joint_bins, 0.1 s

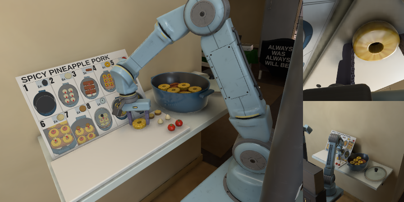R joints -18 17 9 111 -14 63 52, 441 195 31, -6 6 -100, -70 -71 0, 55. Torso joints 355. Camera -124 479 432, 73 -50 -46, -61 -79 -11

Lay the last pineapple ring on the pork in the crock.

128 127 128 127 127 132 127 179 128
